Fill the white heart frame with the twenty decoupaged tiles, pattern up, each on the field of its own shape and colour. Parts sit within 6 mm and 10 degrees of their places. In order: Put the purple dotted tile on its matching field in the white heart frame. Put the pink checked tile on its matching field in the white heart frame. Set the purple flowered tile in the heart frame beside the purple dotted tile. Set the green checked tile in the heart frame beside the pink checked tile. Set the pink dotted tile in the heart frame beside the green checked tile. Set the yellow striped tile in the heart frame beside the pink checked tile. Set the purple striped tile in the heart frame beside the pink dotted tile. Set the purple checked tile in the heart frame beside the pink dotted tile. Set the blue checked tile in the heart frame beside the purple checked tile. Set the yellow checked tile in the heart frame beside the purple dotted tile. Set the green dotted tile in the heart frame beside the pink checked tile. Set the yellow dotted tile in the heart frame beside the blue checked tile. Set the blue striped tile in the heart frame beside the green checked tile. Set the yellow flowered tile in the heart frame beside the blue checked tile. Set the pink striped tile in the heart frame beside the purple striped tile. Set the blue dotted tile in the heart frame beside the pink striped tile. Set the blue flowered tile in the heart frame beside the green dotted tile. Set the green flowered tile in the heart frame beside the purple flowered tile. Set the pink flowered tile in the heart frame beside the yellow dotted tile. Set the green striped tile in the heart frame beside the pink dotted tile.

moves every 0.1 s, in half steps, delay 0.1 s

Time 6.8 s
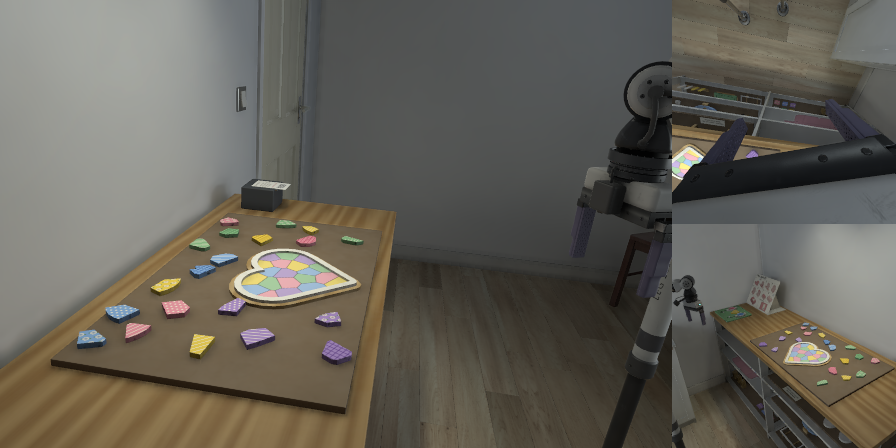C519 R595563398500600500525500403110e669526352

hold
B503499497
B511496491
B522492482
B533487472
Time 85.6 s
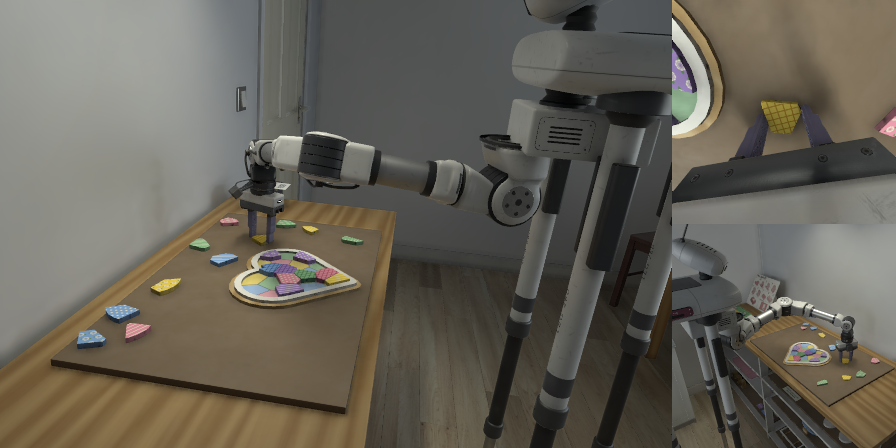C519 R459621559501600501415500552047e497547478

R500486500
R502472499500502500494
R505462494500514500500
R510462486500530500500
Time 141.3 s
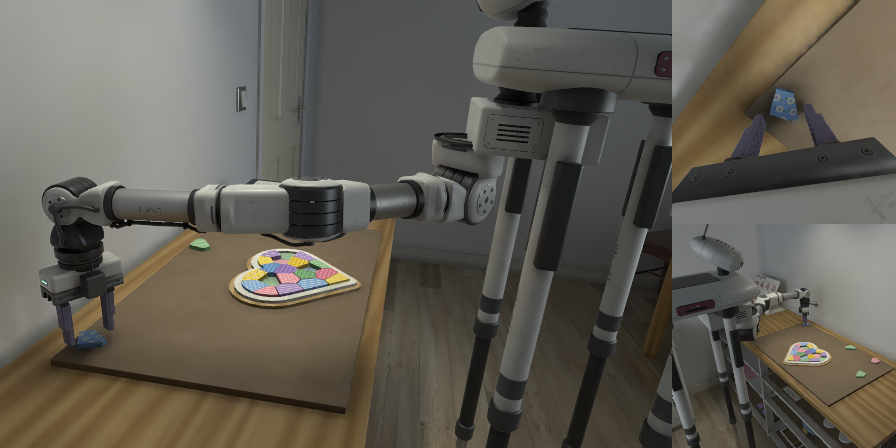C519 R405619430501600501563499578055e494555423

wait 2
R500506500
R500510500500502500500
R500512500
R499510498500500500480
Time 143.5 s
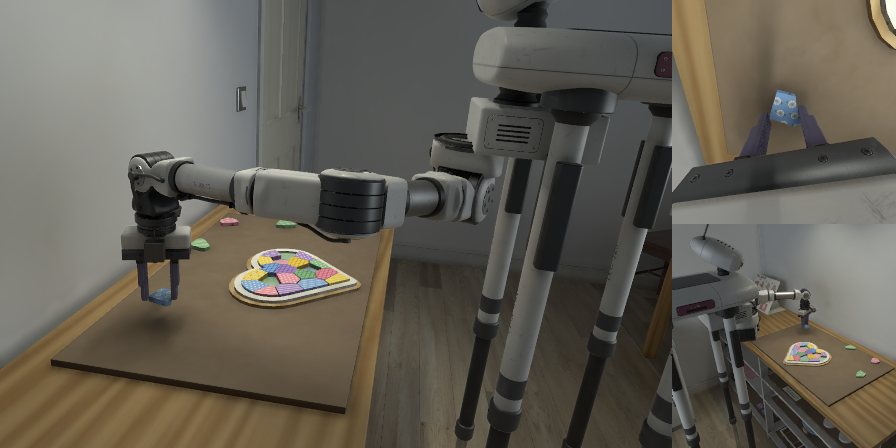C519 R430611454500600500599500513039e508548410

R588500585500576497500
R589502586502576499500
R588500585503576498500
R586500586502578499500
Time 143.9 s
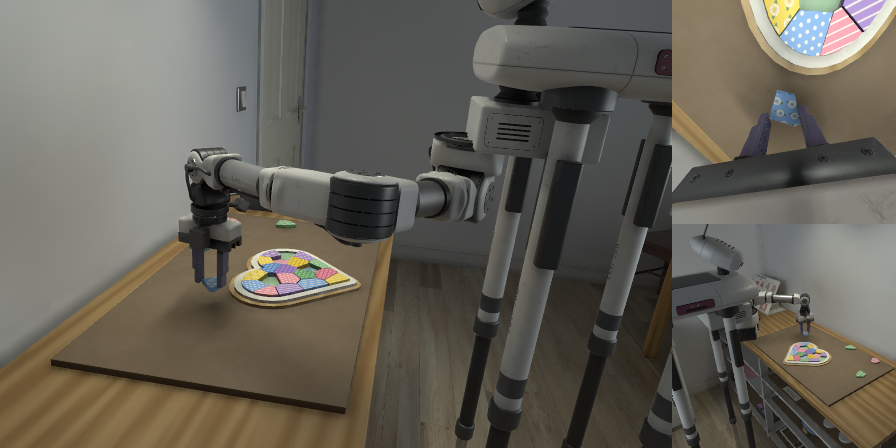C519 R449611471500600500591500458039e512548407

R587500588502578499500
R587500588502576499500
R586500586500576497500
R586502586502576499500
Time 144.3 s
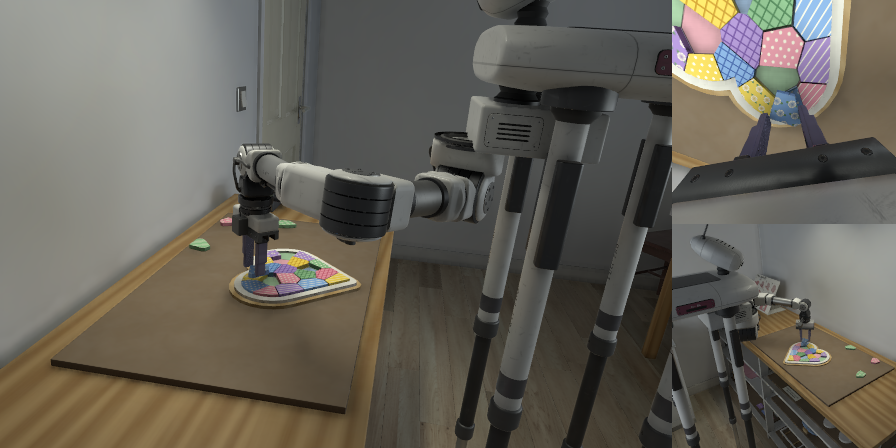C519 R468611489500600500554500416039e510548408

R585504584502574499500
R579508576500568500500
R568512567500558500500
R551514550502544499500e465516537
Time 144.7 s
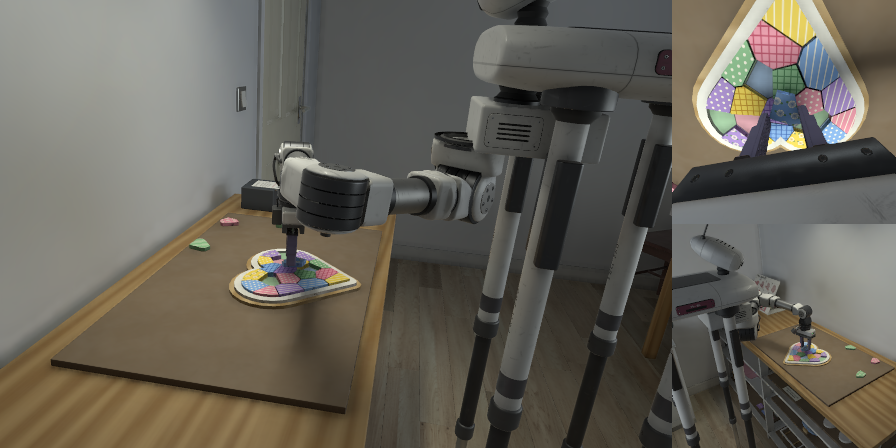C519 R485612506500600500505500400039e502548416

R536514533502532499500e475520527
R521512519500518500500e484512516
R510508510500508500500e491506511
R502504503e498500504
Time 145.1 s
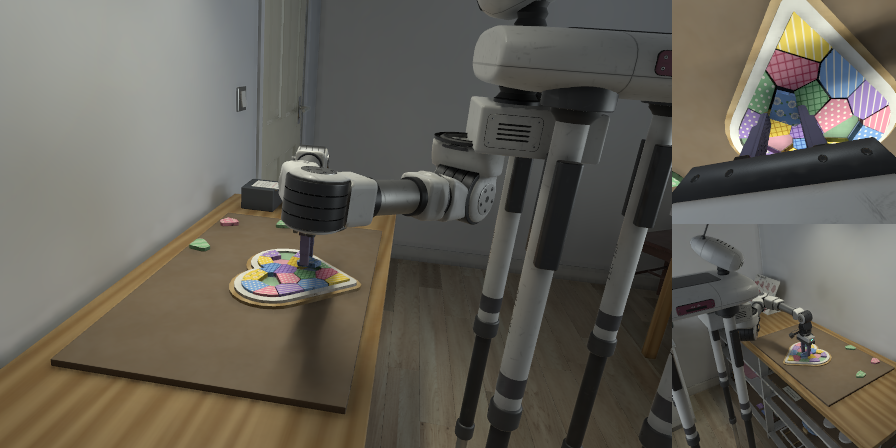C519 R492615512500600501485501401039e496551422

hold
R500500500500500500500
hold
hold
R500502500
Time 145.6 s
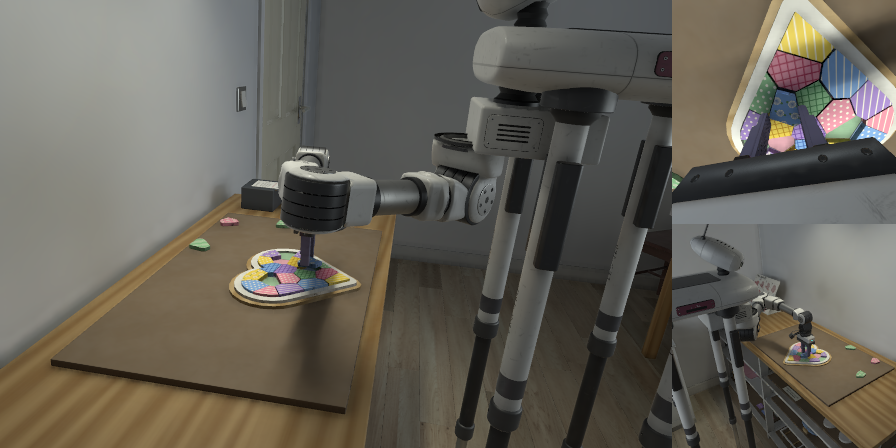C519 R492615512500600501484501401039e495551422

R500506500500502500500
R500508500
R500510500
R502510499
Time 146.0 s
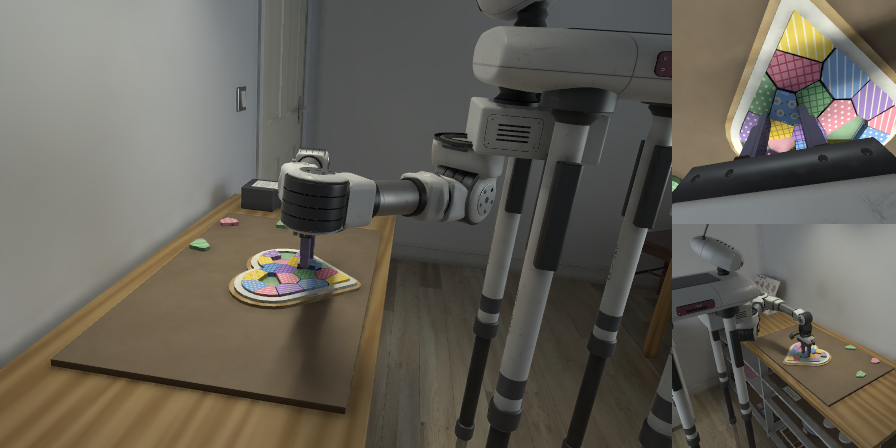C519 R492616512500600501483501401039e495551422

R502508499
R500506500
hold
R500502500
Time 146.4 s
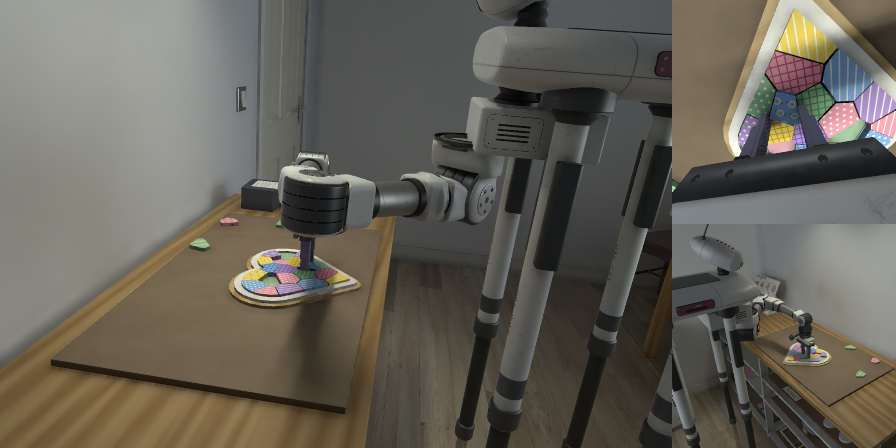C519 R492618512500600501483501401039e495552422

hold
hold
hold
R500500500500500500510
R500500500500500500507
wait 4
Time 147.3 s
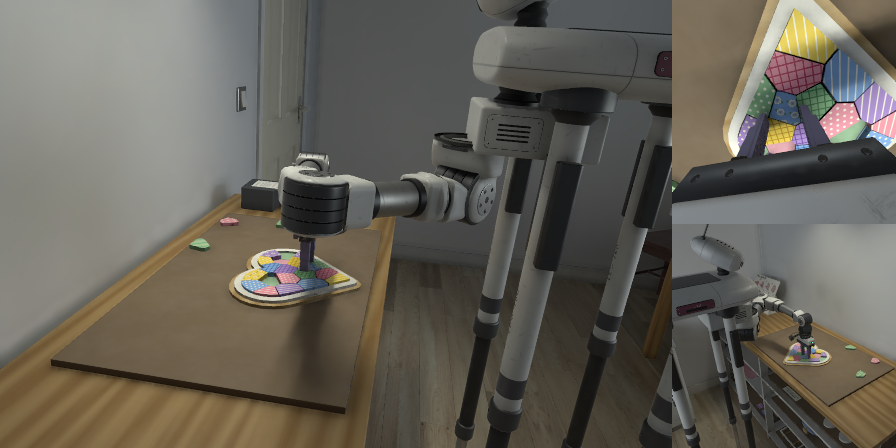C519 R492618512500600501483501401046e495552422

R500494500
R500484500
R497476510500500500510
R493474527500498500500
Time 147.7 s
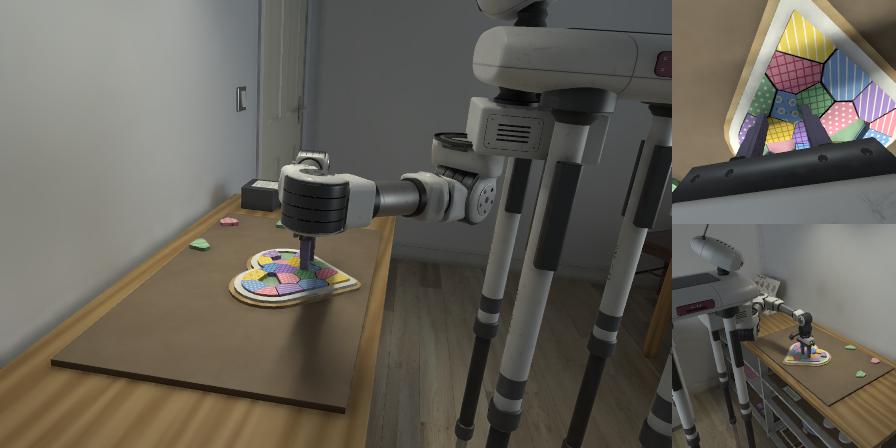C519 R492616512500600501483501401046e495552422

R486478552500496500500
R480482576500494500500
R476488593500492500500
R472492609500492500500
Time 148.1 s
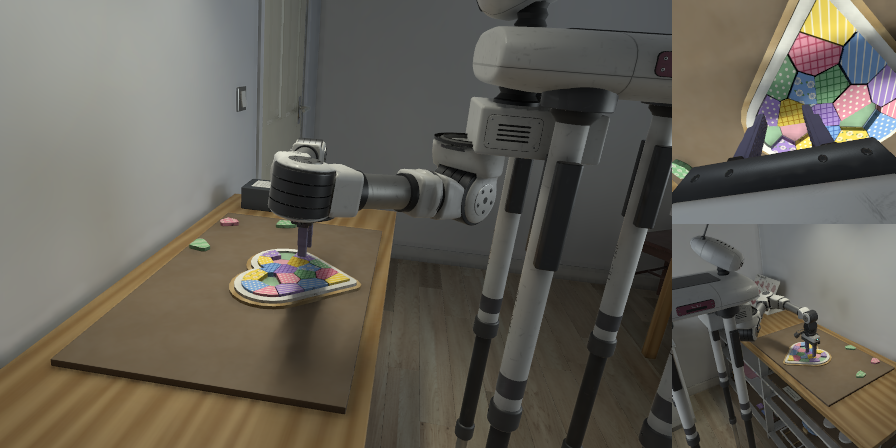C519 R489611525500600501486501401056e486548437

R472496616500492500500
R471498617501492502500
R471500617501490502500
R469500618501490502500
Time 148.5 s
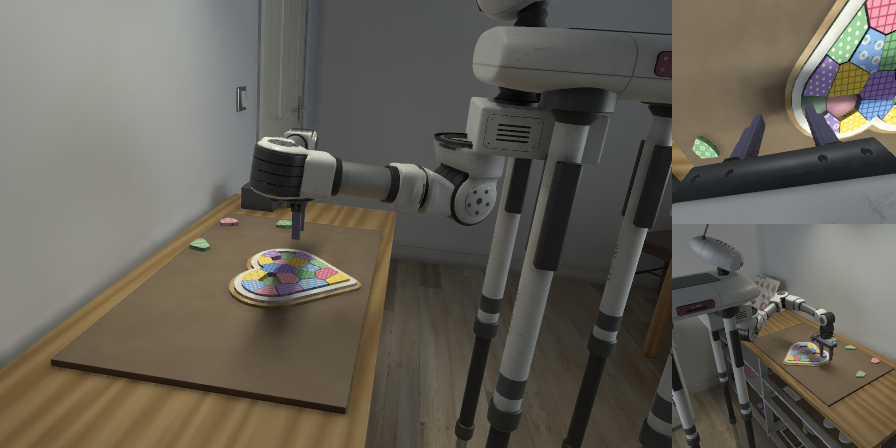C519 R484610546501600500492500400056e478548456

R469500618501492502500
R469504615501492502500
R472510609501492502500
R475518599501492502500
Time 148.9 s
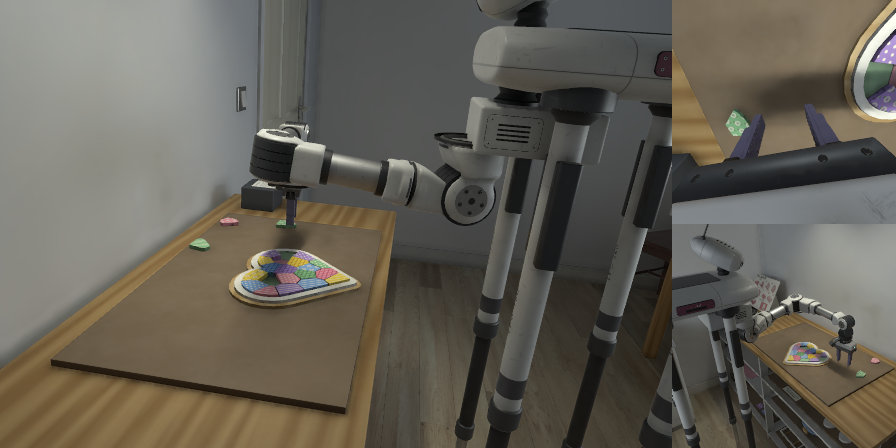C519 R477611571500600500498500400056e475548481

R479524581501494502500
R483528559501496502500
R487524537
R493518517
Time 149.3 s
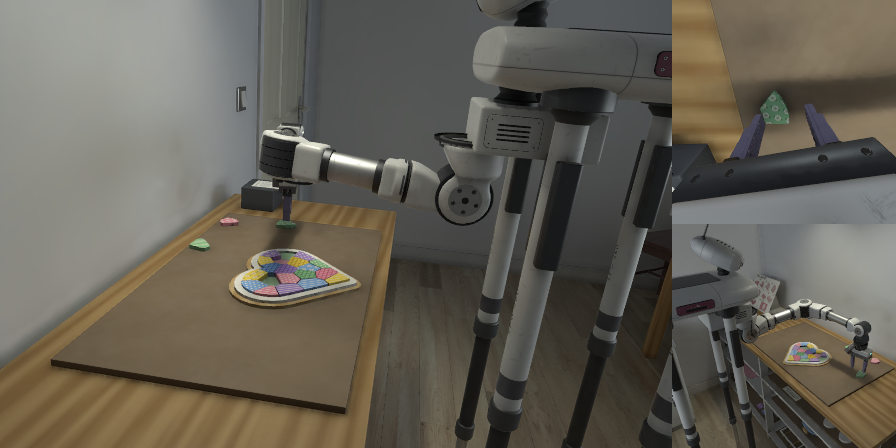C519 R473615589500600500503500400056e477552499

R497512507
hold
hold
R500500500
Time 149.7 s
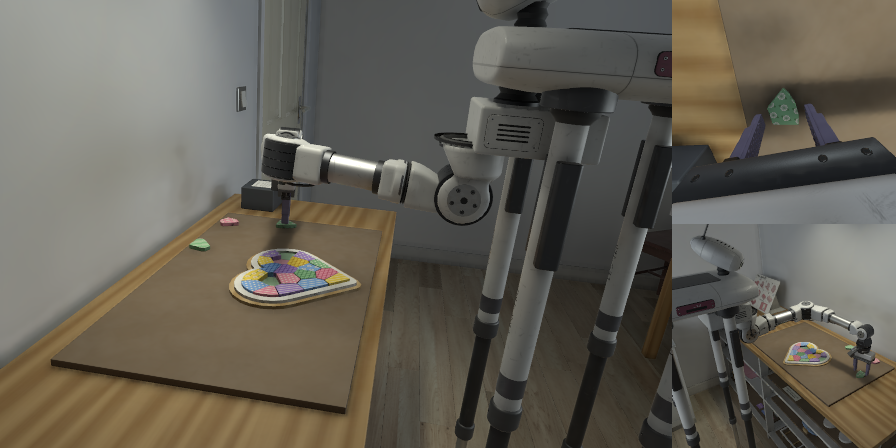C519 R472618591500600500503500400056e477553501

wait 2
R497508500500498500500
R497514500
R498516501
R498514501500500500479
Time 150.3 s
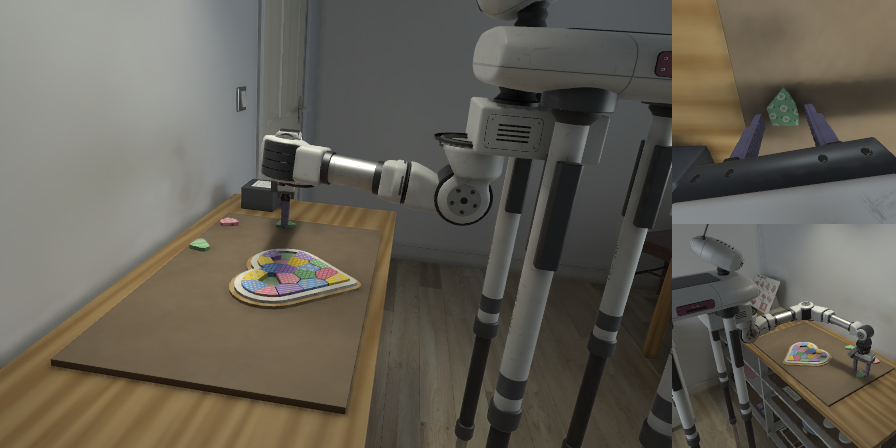C519 R472619591500600501504501400056e477554501

hold
R500504500
R500502500
hold
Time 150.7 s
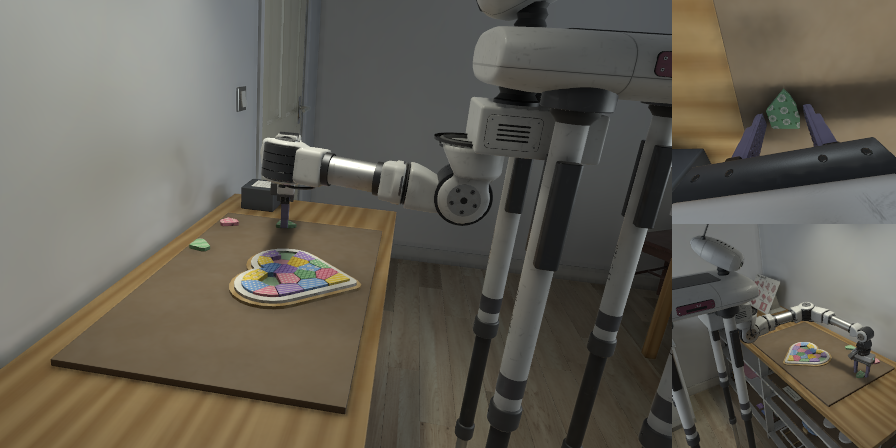C519 R472621591500600501504501400046e477555501

hold
R500488500
R500474497500498500500
R500462490500486500500
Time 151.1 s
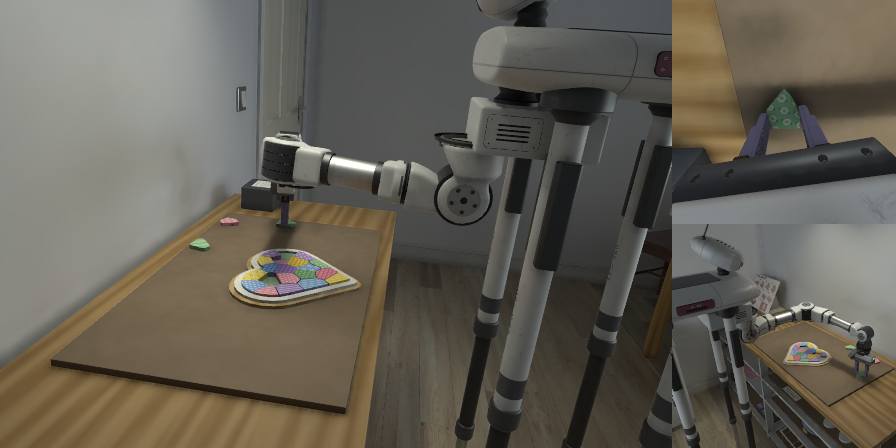C519 R472620591500600500504500400041e477555501

R503460480500472500500
R504466468500454500500
R506476457500438500500
R506484447502424499500
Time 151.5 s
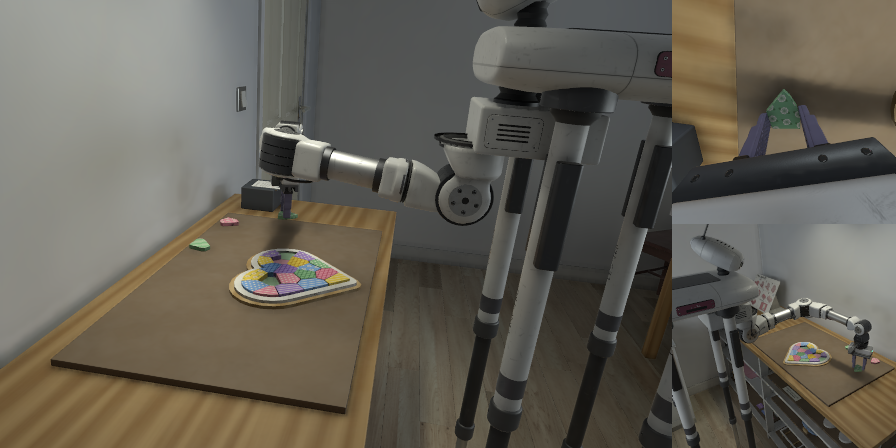C519 R472612586499600500529500404041e477550497

R508492443502418499500
R507496441502414499500
R509498440500414497500
R509500440500414497500e500494441
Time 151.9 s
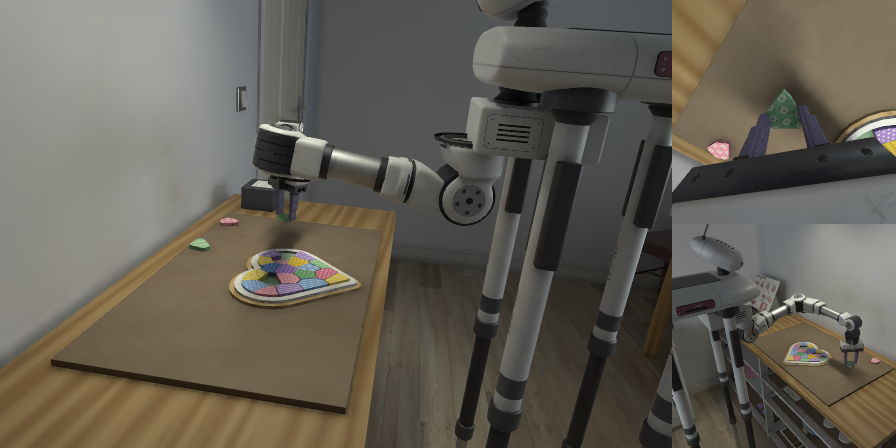C519 R474611574500600501579501438041e475546485

R509500440500414500500
R509500440500412500500
R509500440500412500500
R507500441502414499500
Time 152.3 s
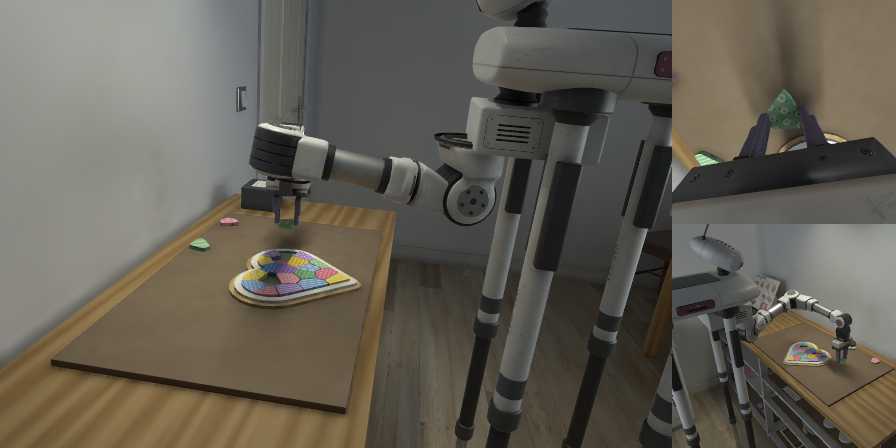C519 R476611561500600501600500497041e476544472

R507500441502414499500
R509500440499414498500
R509500440499414498500
R509502440500414500500
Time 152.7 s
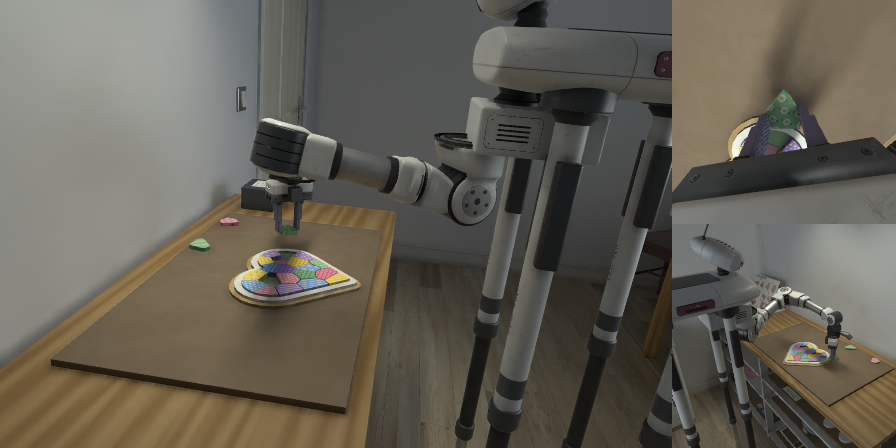C519 R478611547501600501578499563041e480539457

R507504441500414500500
R506510447502422499500
R506514454502432499500
R504516465500448500500
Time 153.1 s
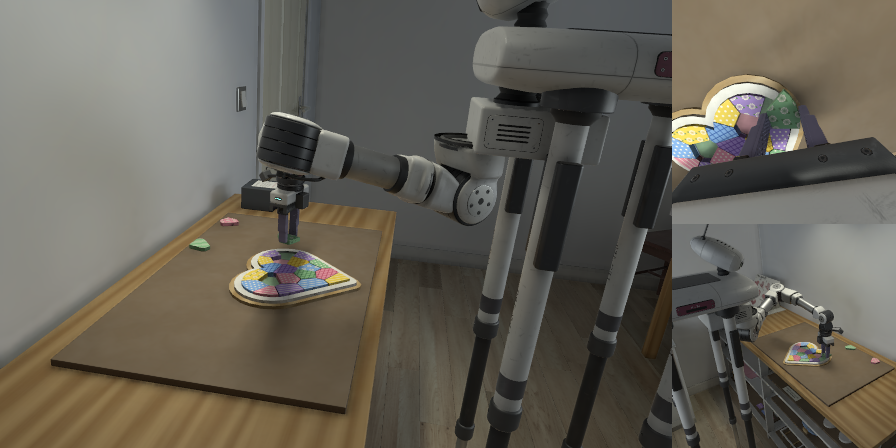C519 R479612536501600502536498593041e483536448

R503516476499464498500
R502514486499480498500
R501510492500490500500
hold
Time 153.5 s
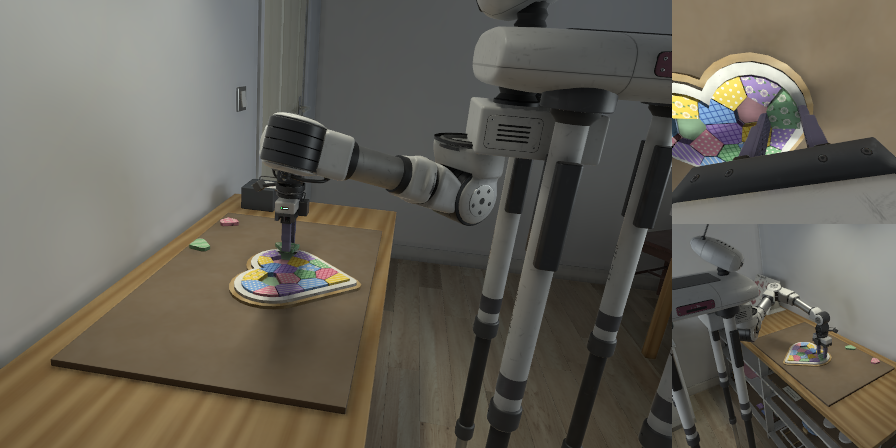C519 R480615532501600501514499599041e485535444

hold
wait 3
R500502500
R500504500498500497500
R500506500
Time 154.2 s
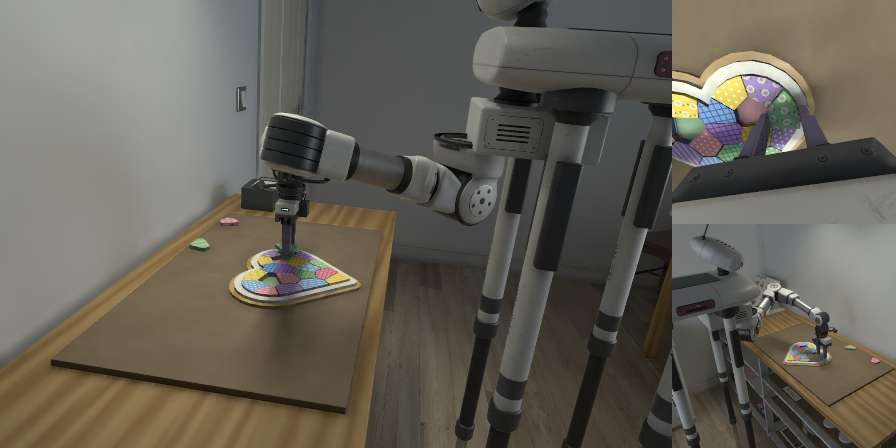C519 R480616531501600501513499599041e485536444

R500506500
R502508499
R502510499
R500510500
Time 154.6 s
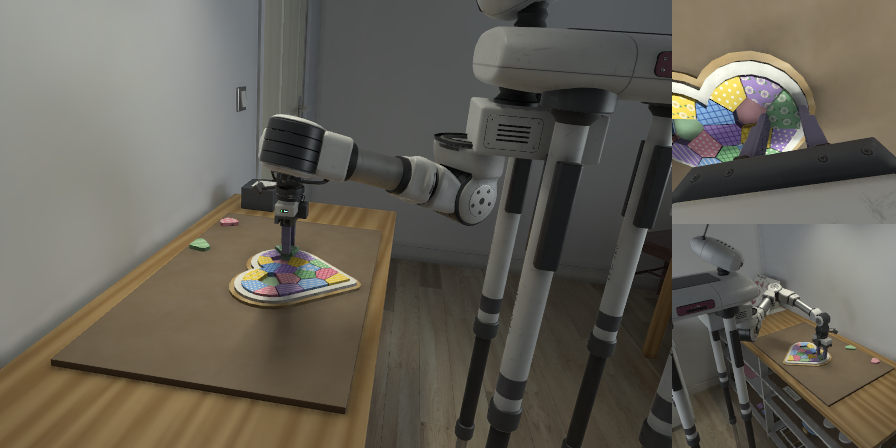C519 R480617531502600500513499599041e485536444

R500508503
R500506503500498500500
R500504500
hold
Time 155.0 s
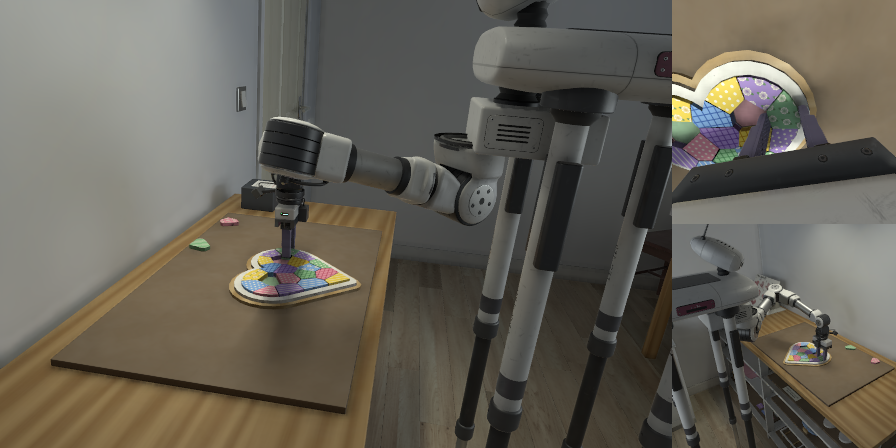C519 R480619531502600500512499599041e484537444

hold
hold
R500500500500500500510
R500500500500500500507
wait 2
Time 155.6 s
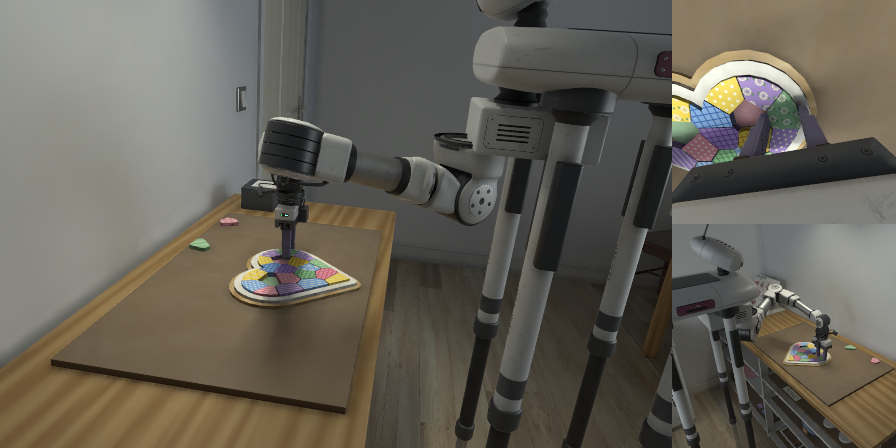C519 R480619531502600500512499599046e484537444

R500494500
R500484500
R493476507500502500516
R480472524500504500500
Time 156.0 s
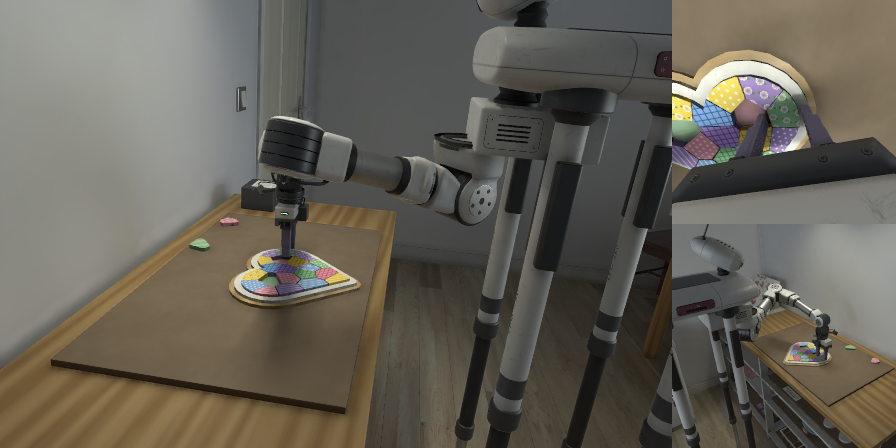C519 R480618531502600500512499599048e485536444

R463474544500506500500
R447478563500510500500
R434484579500512500500
R423490592501514502500
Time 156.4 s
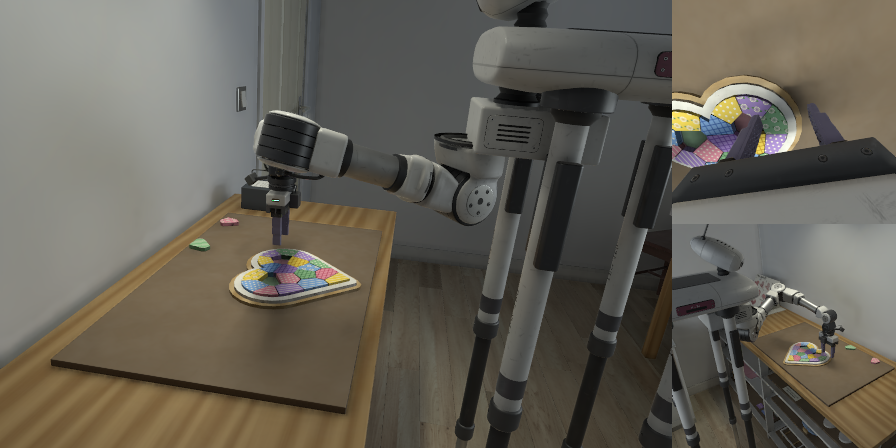C519 R473612540502600500517499599064e482536452

R417496597501514502500
R415498598500514503500
R415502598500514503500
R416504599501516502500
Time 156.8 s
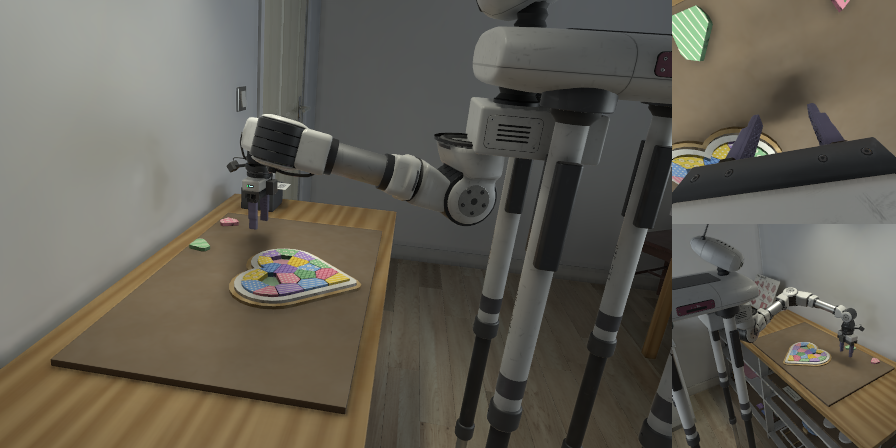C519 R456611560502600500527499596064e477540473

R419512593501514502500
R427520584500512503500
R442524566500510503500
R457526550500508503500
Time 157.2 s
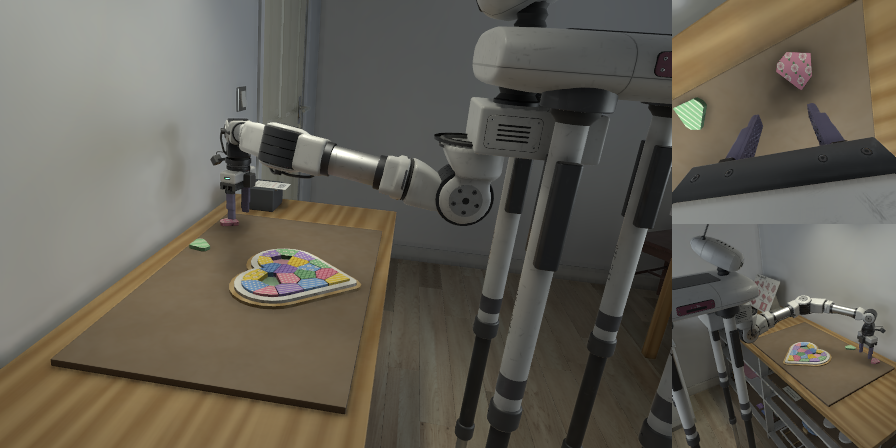C519 R439613580502600500536499593064e477548499

R471524531
R484520516501502502500
R492512506501502502500
hold
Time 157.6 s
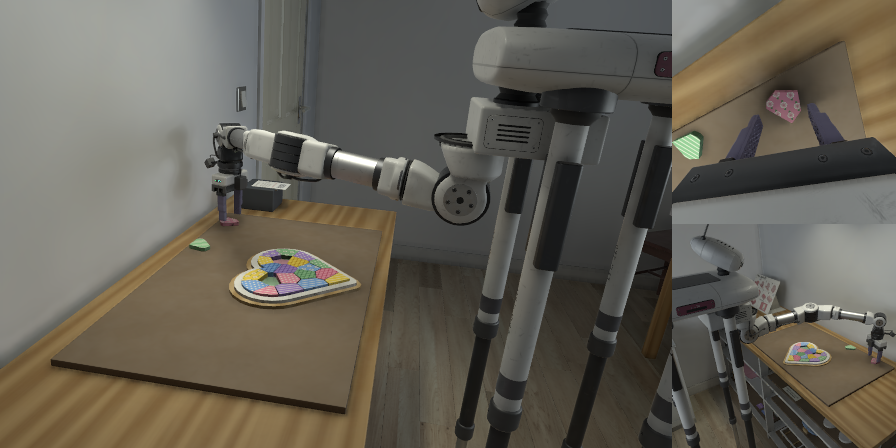C519 R433618588502600500540499592064e481553512

hold
hold
hold
hold
R498506501
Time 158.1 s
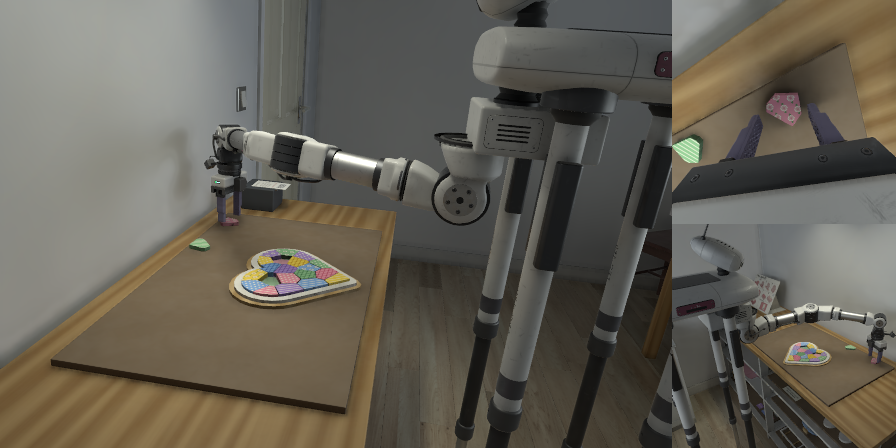C519 R432618588501600500540499591064e481554512

R497512502
R497514502
R498510501
hold
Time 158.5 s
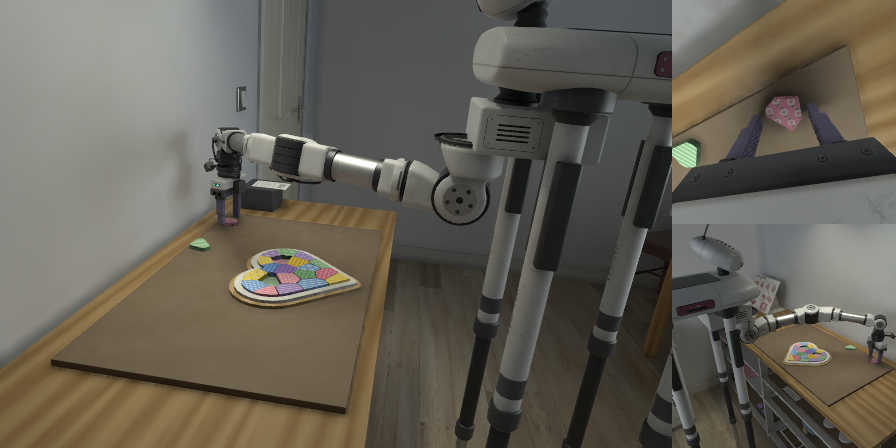C519 R432620588501600501540499591064e481555513

R500502500
R500500500500498500479
R500502500
hold
hold
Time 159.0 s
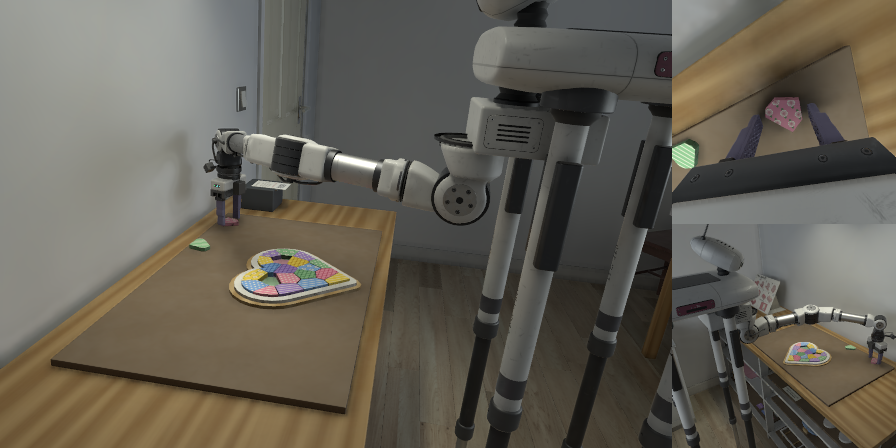C519 R432621588501600501540499592053e481555513

hold
hold
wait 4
R500486500
R500474497
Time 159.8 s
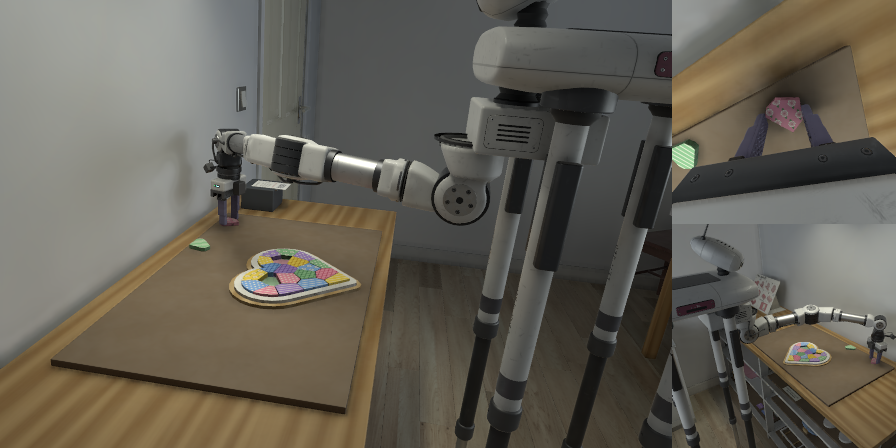C519 R432621588501600501540499592048e481555513

R510464486501494502500
R521462468500486500500
R536468444500476500500
R548476426500468500500
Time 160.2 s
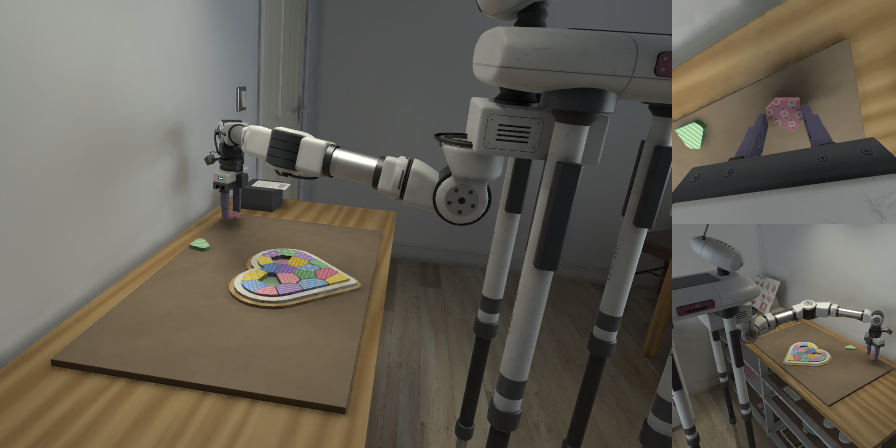C519 R435613583500600501533499594048e479550507

R558486412500462500500
R565492405500460497500
R568498399500458497500
R570500398499456498500
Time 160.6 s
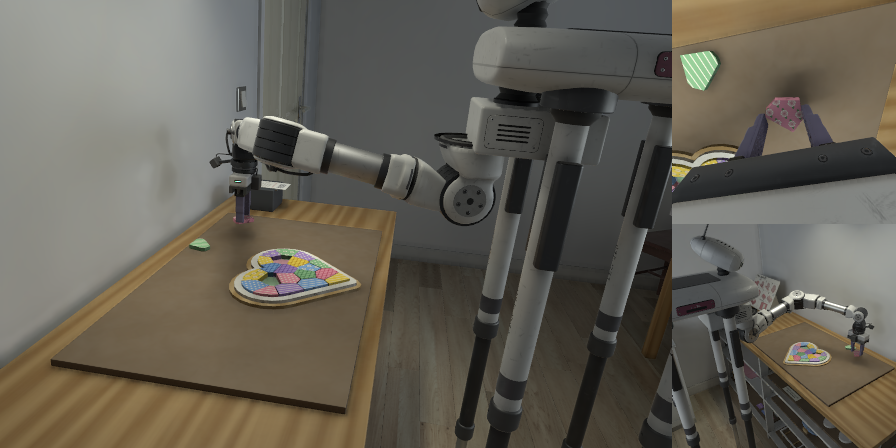C519 R447611564500600501506499600048e476542482

R570500398499456498500
R568500399500456497500e526474393
R568502399500456497500e531478396
R567504401499456498500
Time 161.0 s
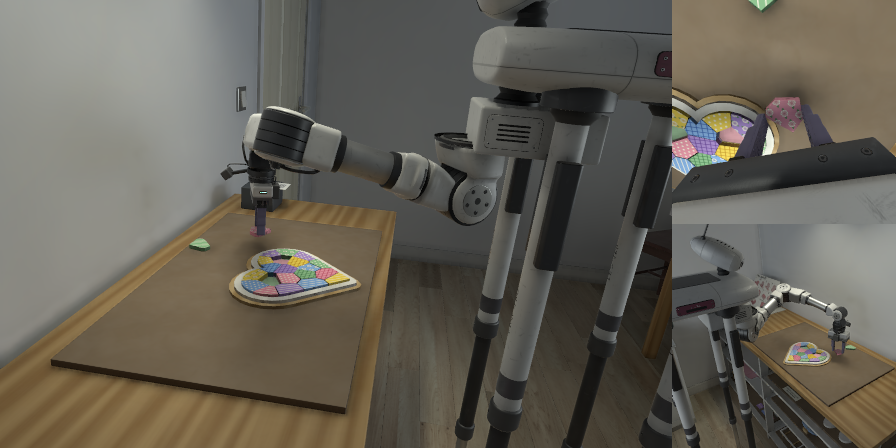C519 R462611543500600501474499597048e480535459

R561508410499460498500
R555514422500466500500e536502423
R540516439500474500500e525526435
R527514459499482498500e516526454
